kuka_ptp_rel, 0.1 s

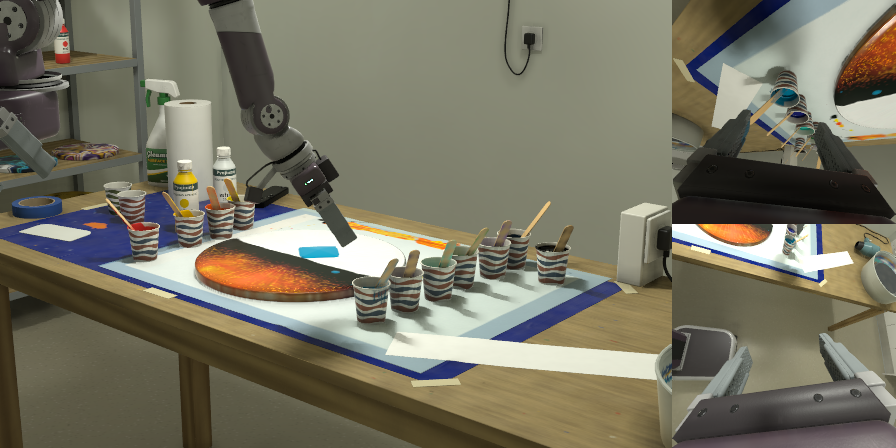R joints -2 11 30 121 88 37 -9, 388 -41 1099, 21 61 -77, 90 19 40, 94. L joints 36 44 38 82 29 -17 -14, 447 505 925, 33 41 -85, -78 62 0, 90. Torso joints 841. Camera 1573 -758 1405, -64 72 -27, 74 67 -1

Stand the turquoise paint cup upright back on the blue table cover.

END
